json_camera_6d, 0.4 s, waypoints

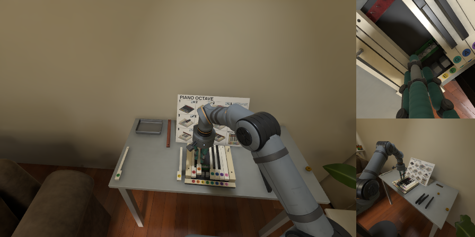R 115 205 847, -1 74 67, 100 7 -6, 23. Base. Camera 803, 0 -75 -67
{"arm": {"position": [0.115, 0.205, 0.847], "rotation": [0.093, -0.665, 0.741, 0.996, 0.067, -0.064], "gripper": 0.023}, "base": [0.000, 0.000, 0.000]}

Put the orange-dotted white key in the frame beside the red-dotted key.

{"arm": {"position": [0.115, 0.210, 0.852], "rotation": [0.084, -0.673, 0.735, 0.996, 0.055, -0.063], "gripper": 0.016}, "base": [0.000, 0.000, 0.000]}
